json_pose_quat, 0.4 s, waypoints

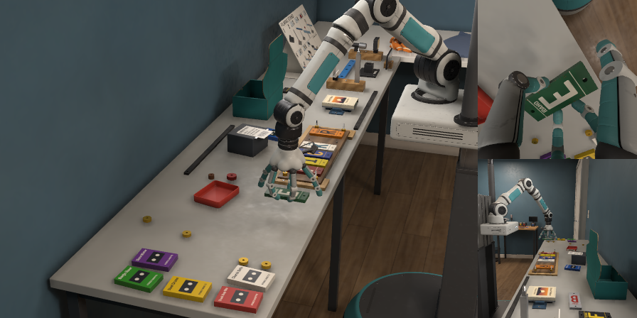R 426 441 100, 1 1 -100, 1 100 1, 52, tips 0 -34 146, 92 -30 144, 19 28 146, -19 28 146, -90 -29 145. Base. Camera -83 2262 1078, 31 -85 -42, -94 -34 -1
{"arm": {"position": [0.426, 0.441, 0.100], "rotation": [0.003, 0.007, 1.000, 0.004], "gripper": 0.052, "thumb": [0.000, -0.034, 0.146], "index": [0.092, -0.030, 0.144], "middle": [0.019, 0.028, 0.146], "ring": [-0.019, 0.028, 0.146], "little": [-0.090, -0.029, 0.145]}, "base": [0.000, 0.000, 0.000]}

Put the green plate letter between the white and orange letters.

{"arm": {"position": [0.431, 0.328, 0.104], "rotation": [0.001, 0.008, 1.000, 0.001], "gripper": 0.037, "thumb": [0.000, -0.018, 0.140], "index": [0.088, -0.029, 0.146], "middle": [0.015, 0.015, 0.141], "ring": [-0.015, 0.015, 0.141]}}
